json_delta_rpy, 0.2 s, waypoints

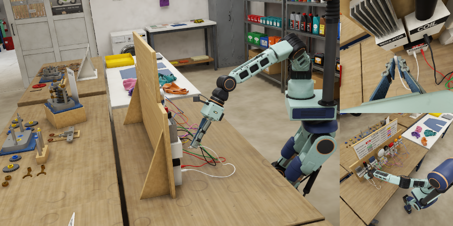R 525 588 209, 47 36 -80, 38 -91 -18, 10. Base. Camera 299 1942 855, 22 -91 -34, -98 -20 -10

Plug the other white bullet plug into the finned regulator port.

{"arm": {"position": {"x": 12.1, "y": -0.2, "z": -1.0}, "grip": 0.00}, "base": {"forward": 0.1, "left": 0.1, "turn_left": 0.0}}
